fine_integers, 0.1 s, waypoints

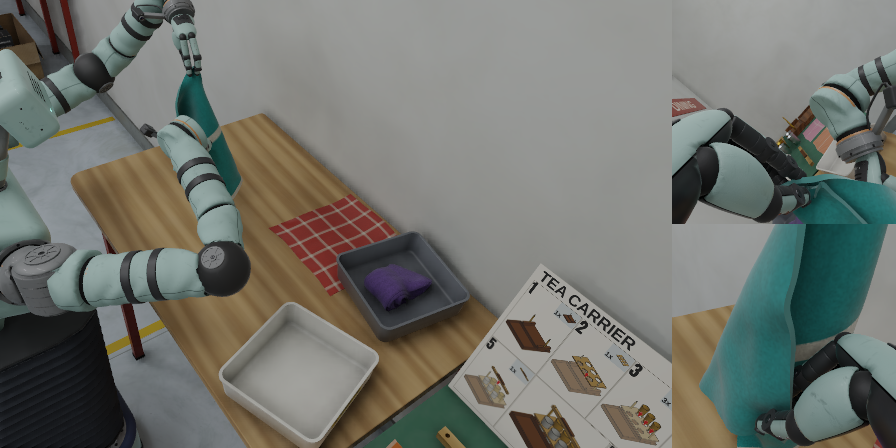R 499 -53 987, -13 38 -92, 94 34 1, 1, tips 13 29 106, 18 41 105, 3 43 106. L 544 -6 1180, -10 -46 -88, 17 86 -47, 2, tips 13 -31 105, 18 -45 106, 3 -47 105. Base. Camera 50 -988 1784, 51 52 -68, 77 -63 10
49945,-5330,98663,-15991,-22850,-3457,69,1282,2866,10561,1785,4136,10519,336,4254,10621,54394,-587,118047,-2931,-29770,7471,208,1299,-3094,10472,1815,-4470,10606,310,-4654,10536,0,0,0

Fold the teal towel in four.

48839,-7453,100521,-15164,-24344,-2923,0,1383,4593,10019,1635,3220,10186,399,3598,10340,52384,1426,117308,-520,-30599,6063,0,1377,-4532,9943,1691,-3433,10199,345,-4226,10334,-18,-55,5
